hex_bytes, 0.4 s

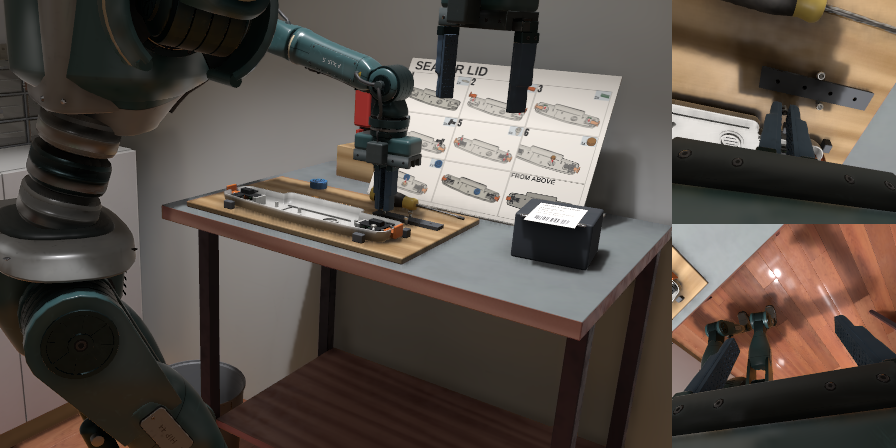R 168 96 828, 0 100 0, 51 0 -86, 110. L 100 339 1223, 1 100 0, 82 -1 -57, 7. Base. Camera 384, 1 30 95, 100 -4 0

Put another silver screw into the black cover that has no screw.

8008008008008008000007AF55066B800800800FF9800800800
